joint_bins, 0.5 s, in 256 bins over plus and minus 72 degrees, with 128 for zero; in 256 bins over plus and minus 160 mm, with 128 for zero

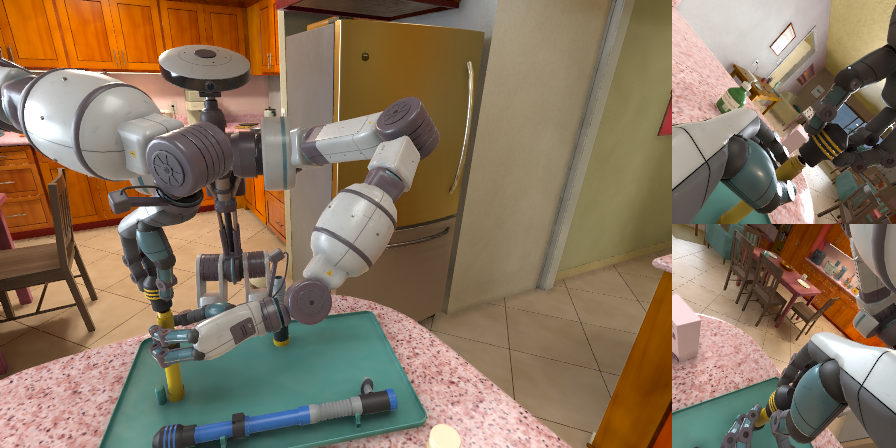R joints 129 14 -114 82 127 -114 -163, 642 -36 261, 3 -1 -100, -72 -69 -1, 32, tips 21 29 153, 29 81 155, 5 81 154. L joints -55 144 38 103 61 37 114, 645 -31 168, -42 -88 -21, -90 43 1, 18, tips 22 -37 153, 30 -74 154, 6 -77 154. Torso joints 543. Camera 1204 165 585, -91 17 -38, 17 98 2

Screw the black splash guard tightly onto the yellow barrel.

128 128 128 128 128 128 128 36 128 128 128 128 128 128 128 128 128 128 128 128 128 128 128 128 4 128 124 126 128 131 127 128 129 128 128
